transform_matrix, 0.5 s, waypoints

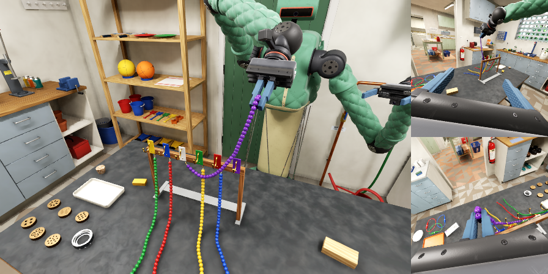R 989 151 471, 80 -1 -60, -1 -100 0, 10. L 529 452 394, 84 -53 -7, -54 -83 -12, 110. Camera 1451 300 656, -72 -47 -51, -54 84 -2
right matrix: 0.602 -0.010 0.799 0.989 -0.007 -1.000 -0.008 0.151 0.799 -0.001 -0.602 0.471; gripper: 0.010
left matrix: -0.007 -0.540 0.842 0.529 -0.141 -0.833 -0.535 0.452 0.990 -0.122 -0.071 0.394; gripper: 0.110

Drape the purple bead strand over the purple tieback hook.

right matrix: 0.604 -0.010 0.797 0.990 -0.007 -1.000 -0.007 0.150 0.797 -0.001 -0.604 0.470; gripper: 0.000
left matrix: -0.007 -0.540 0.842 0.530 -0.142 -0.833 -0.535 0.452 0.990 -0.123 -0.071 0.393
